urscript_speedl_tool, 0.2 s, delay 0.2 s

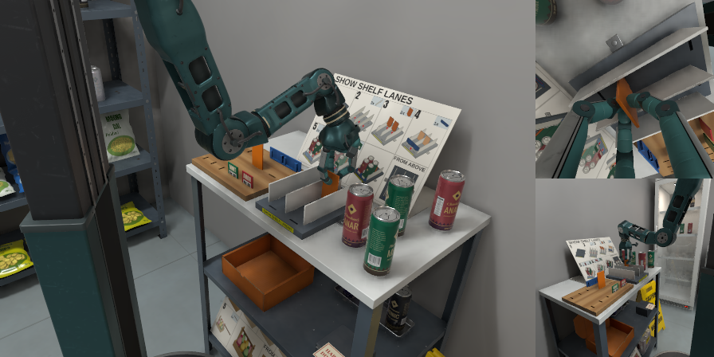R 173 506 933, -5 100 4, -93 -6 36, 0, tips 0 -6 151, 9 5 152, -5 3 151. Base. Camera 600, 1 48 88, 100 -2 0

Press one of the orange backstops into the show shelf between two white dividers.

speedl(in_tool([0.002, 0.003, 0.003, -0.03, 0.00, 0.00]), a=5)
rq_move(158)
set_thumb([0.000, 0.000, 0.000])
set_index([0.000, 0.000, 0.000])
set_middle([0.000, 0.000, 0.000])
set_base([0.000, 0.000, 0.00])
